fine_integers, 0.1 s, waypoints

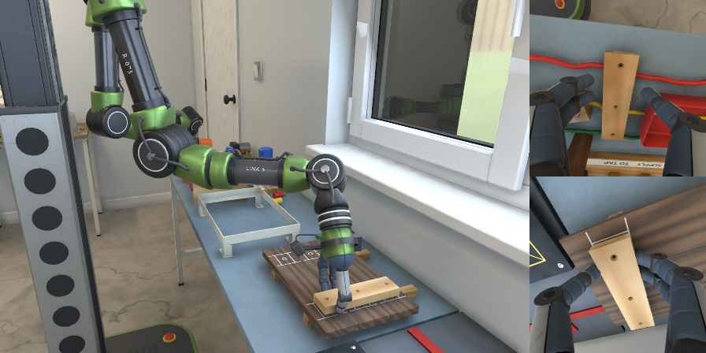R 415 -543 60, 5 2 -100, 25 97 3, 41, tips 0 -27 145, 12 28 146, -12 34 146. L 327 445 49, 0 0 -100, 1 100 0, 58, tips 0 38 146, 12 -37 147, -12 -37 147. Base. Camera 58 -1071 511, 35 88 -31, 93 -37 0
41509,-54293,6018,3889,30703,382,4102,0,-2747,14470,1152,2776,14640,-1152,3355,14633,32652,44542,4879,-102,-31403,39,5807,0,3819,14569,1152,-3698,14683,-1152,-3698,14683,0,0,0

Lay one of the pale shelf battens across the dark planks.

41495,-54304,5643,3857,30731,315,2651,0,-912,13903,1152,1159,14168,-1151,1958,14336,32628,44628,4831,52,-31438,-18,5778,0,3812,14574,1152,-3688,14690,-1151,-3688,14690,-48,-45,-1
